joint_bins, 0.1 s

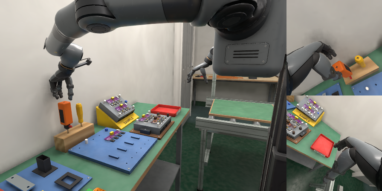R joints -52 42 38 139 62 -60 -1, 315 -480 230, 1 0 -100, 100 0 1, 96, tips 17 -13 122, 29 106 123, 6 107 125, -18 107 121. L joints 76 52 -82 58 -105 45 -144, 745 224 237, 1 0 -100, -100 -10 -1, 57, tips 17 -10 124, 27 -83 125, 6 -83 125, -13 -40 67. Torso joints 808. Base. Camera 38 665 414, 51 -82 -24, -85 -52 -2

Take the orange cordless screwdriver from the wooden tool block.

128 128 128 128 128 128 128 255 128 128 128 128 128 128 128 128 128 128 128 128 126 125 127 125 125 125 132 151 128 128 128 128 128 128 128 128 128 128 128 128 128 128 128 128
